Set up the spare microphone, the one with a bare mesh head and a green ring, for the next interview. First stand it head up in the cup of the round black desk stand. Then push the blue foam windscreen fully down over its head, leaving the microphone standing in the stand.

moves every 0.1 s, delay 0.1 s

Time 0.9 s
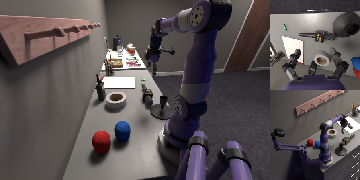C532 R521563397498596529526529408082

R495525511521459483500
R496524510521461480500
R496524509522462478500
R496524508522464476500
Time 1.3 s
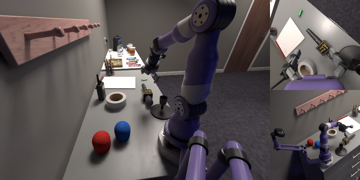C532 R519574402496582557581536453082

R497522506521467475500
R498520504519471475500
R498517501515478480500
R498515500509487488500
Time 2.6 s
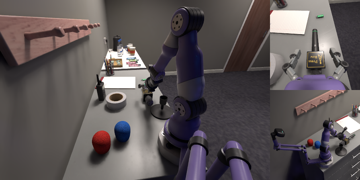C532 R517590405489560579599500514082

R500523500500500500460
R500516500500500500460
R500509499
hold
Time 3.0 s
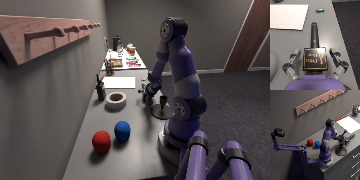C532 R517599405489560579599500514080

R500500500500500500460
R500500500500500500460
R500500500500500500490
R500500500500500500490
R500500500500500500490
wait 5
R500495501500501501500
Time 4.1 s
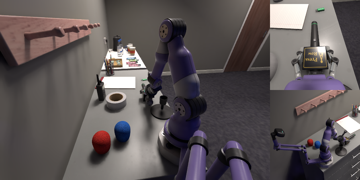C532 R517599404489560579599500514057

R500489501499504503500
R501481501498513511500
R501475499496521519500
R501474495496528525500
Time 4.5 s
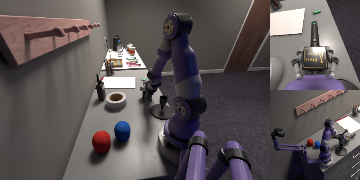C532 R518593405493562579599513499057

R503474492497533529500
R505474489498535530500
R505474486499536530500
R506475484501536530500
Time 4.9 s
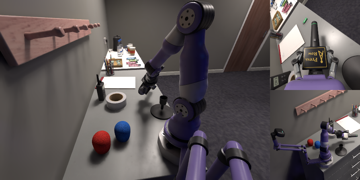C532 R519582400504565576573550453057

R507475483502536530500
R507475483503536530500
R507475484504537530500
R507475484505537529500
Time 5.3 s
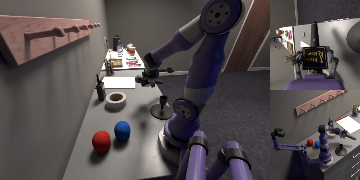C532 R522571392515568572510572431057

R508475483505537529500
R508475482506537529500
R509476482507537528500
R509477481508537527500
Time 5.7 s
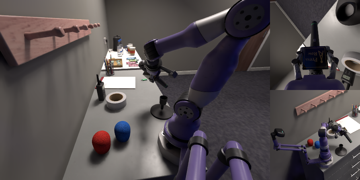C532 R526561384524571566443565450057

R509479481508537526500
R509483483507535524500
R508488484506532522500
R505493488505523515500
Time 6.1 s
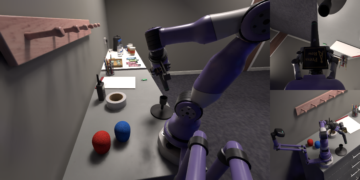C532 R530552376529575559408538498057

R503497493504514509500
R501499497502507504500
R500499499
hold
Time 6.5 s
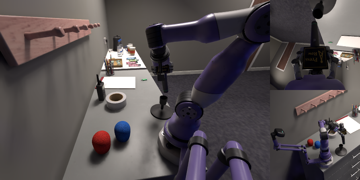C532 R531552373531577556405526517057

hold
R500499498501502501500
R500500496502505503500
R500500493503508505500
R500501490503511506500
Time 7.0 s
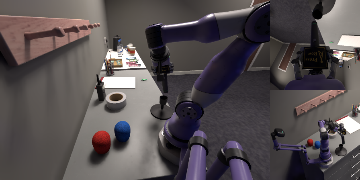C532 R531552373531577556405525519057

R501502489502514508500
R502502491502515509500
R504504493503514508500
R505507494504513507500
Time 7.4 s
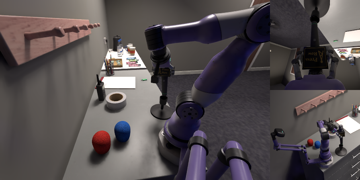C532 R532553369533578553408513537057

R504511496504511505500
R503514497503508504500
R502515498
R500514499500501501500
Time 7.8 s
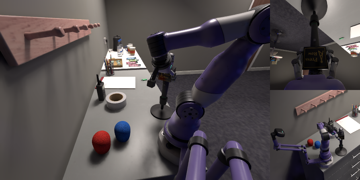C532 R534557366535579551416502554057

R500511500
R500507500
R500503500
hold
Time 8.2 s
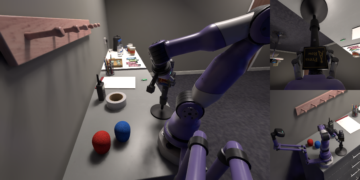C532 R534563366534579550417500556057

hold
R500500500500500500524
hold
hold
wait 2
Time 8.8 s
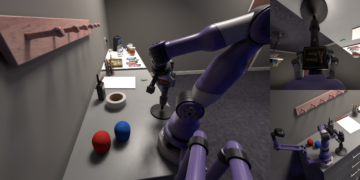C532 R534564366534579550417500556057

hold
hold
hold
hold
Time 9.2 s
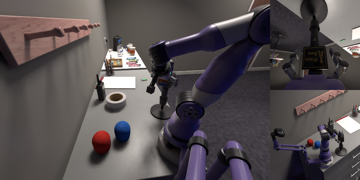C532 R534564366534579550417500556081

hold
hold
hold
hold
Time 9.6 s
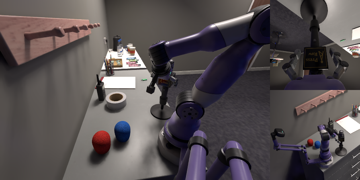C532 R534564366534579550417500556081

hold
R496502495499501501500
R490504488497502502500
R480509480493501504500
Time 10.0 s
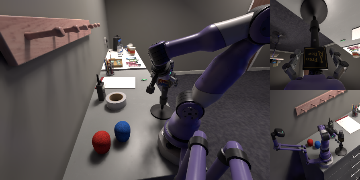C532 R533564365534580550418500557081

R470514474490501506500
R462518472488500508500
R458520472487498509500
R457519471486497510500
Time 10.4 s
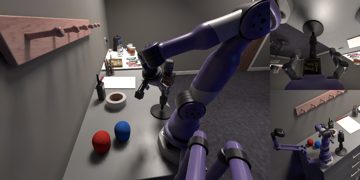C532 R523569356530586541418501558081

R456517469485497510500
R456516468484497510500
R457516468484497511500
R460515469485497511500
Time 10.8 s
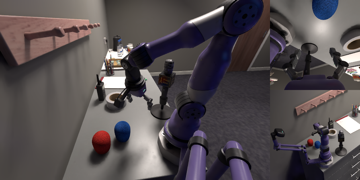C532 R504577343517596523416502554081

R465513472486498510500
R476512480490499508500
R487511489494499505500
R494507496
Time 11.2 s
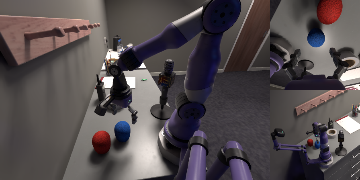C532 R488584330503600503414501551081

R498502499
R500500500499500501500
R500500500
hold
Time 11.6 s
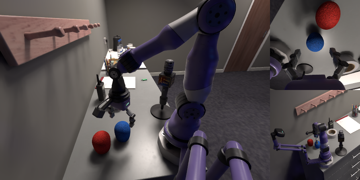C532 R486586329500600500414500551081

hold
R500507500
R500515501
R500524501
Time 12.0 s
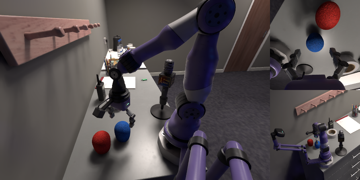C532 R486587329500600500414500551081

R500531501
R500532500
R500529500500500500477
R501521500
